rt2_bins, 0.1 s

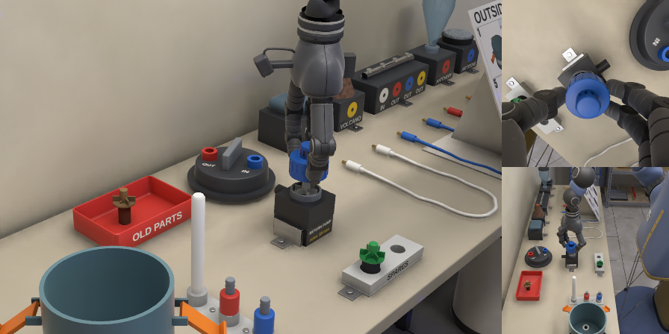R 550 112 118, 0 -1 -100, 76 -65 0, 44, tips 0 -33 176, 15 34 178, -15 33 178. Camera -43 921 616, 58 -67 -46, -74 -67 4

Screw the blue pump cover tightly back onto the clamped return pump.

0 128 128 128 128 128 128 207 128 128 128 128 128 128 128 128 128
